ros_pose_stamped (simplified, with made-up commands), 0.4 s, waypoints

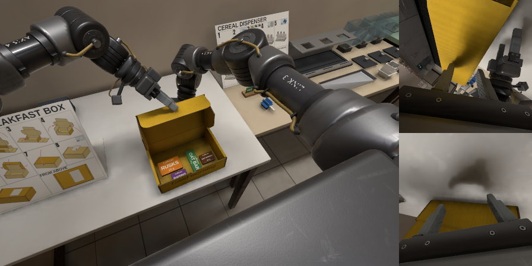R 584 -145 53, -31 36 -88, 0 -93 -38, 84. L 530 -113 253, -34 -57 -74, 91 -1 -41, 44. Base. Camera 117 -27 677, 53 -23 -81, -40 -92 0
right_pose: {position: {x: 0.5836, y: -0.1447, z: 0.0528}, orientation: {x: -0.970, y: -0.027, z: 0.153, w: 0.189}}
right_gripper: {position: 0.0841}
left_pose: {position: {x: 0.5295, y: -0.1130, z: 0.2527}, orientation: {x: 0.618, y: 0.700, z: -0.352, w: 0.066}}
left_gripper: {position: 0.0439}
base: {forward: 0.0000, left: 0.0000, turn_left: 0.000}

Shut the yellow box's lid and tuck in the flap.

right_pose: {position: {x: 0.5844, y: -0.1457, z: 0.0527}, orientation: {x: -0.969, y: -0.028, z: 0.152, w: 0.191}}
left_pose: {position: {x: 0.5289, y: -0.1142, z: 0.2516}, orientation: {x: 0.618, y: 0.701, z: -0.350, w: 0.065}}
left_gripper: {position: 0.0422}
base: {forward: 0.0001, left: 0.0000, turn_left: 0.000}
